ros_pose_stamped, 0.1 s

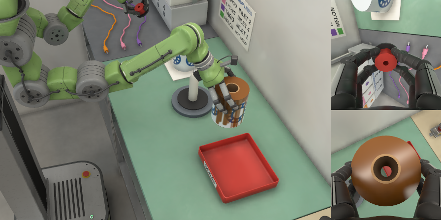R 678 -310 270, 54 -20 -82, -36 -93 0, 94, tips 19 -56 147, 18 55 147, -18 56 147, -18 -55 147. L 511 297 233, 51 12 -85, -85 -4 -52, 19, tips 19 16 144, 18 -18 145, -18 -18 145, -18 20 145. Base. Camera 271 -1090 1128, 17 66 -73, 97 -24 0
right_pose: {position: {x: 0.6776, y: -0.3103, z: 0.2700}, orientation: {x: 0.938, y: -0.173, z: 0.297, w: 0.053}}
right_gripper: {position: 0.0943}
right_thumb: {thumb_x: 0.0186, thumb_y: -0.0558, thumb_z: 0.1474}
right_index: {index_x: 0.0184, index_y: 0.0545, index_z: 0.1468}
right_middle: {middle_x: -0.0184, middle_y: 0.0555, middle_z: 0.1468}
right_ring: {ring_x: -0.0184, ring_y: -0.0549, ring_z: 0.1468}
left_pose: {position: {x: 0.5108, y: 0.2974, z: 0.2327}, orientation: {x: -0.705, y: 0.653, z: -0.154, w: 0.228}}
left_gripper: {position: 0.0189}
left_thumb: {thumb_x: 0.0193, thumb_y: 0.0165, thumb_z: 0.1445}
left_index: {index_x: 0.0184, index_y: -0.0184, index_z: 0.1448}
left_middle: {middle_x: -0.0184, middle_y: -0.0185, middle_z: 0.1451}
left_ring: {ring_x: -0.0184, ring_y: 0.0197, ring_z: 0.1450}
base: {forward: 0.0000, left: 0.0000, turn_left: 0.000}

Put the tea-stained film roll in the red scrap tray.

right_pose: {position: {x: 0.6840, y: -0.3608, z: 0.2513}, orientation: {x: 0.930, y: -0.211, z: 0.294, w: 0.065}}
right_gripper: {position: 0.0798}
right_thumb: {thumb_x: 0.0184, thumb_y: -0.0311, thumb_z: 0.1473}
right_index: {index_x: 0.0184, index_y: 0.0127, index_z: 0.1417}
right_middle: {middle_x: -0.0184, middle_y: 0.0115, middle_z: 0.1417}
right_ring: {ring_x: -0.0184, ring_y: -0.0125, ring_z: 0.1417}
left_pose: {position: {x: 0.5104, y: 0.2975, z: 0.2330}, orientation: {x: -0.706, y: 0.653, z: -0.154, w: 0.228}}
left_gripper: {position: 0.0039}
left_thumb: {thumb_x: 0.0182, thumb_y: -0.0007, thumb_z: 0.1371}
left_index: {index_x: 0.0204, index_y: 0.0126, index_z: 0.1288}
left_middle: {middle_x: -0.0164, middle_y: 0.0105, middle_z: 0.1311}
left_ring: {ring_x: -0.0164, ring_y: -0.0133, ring_z: 0.1280}
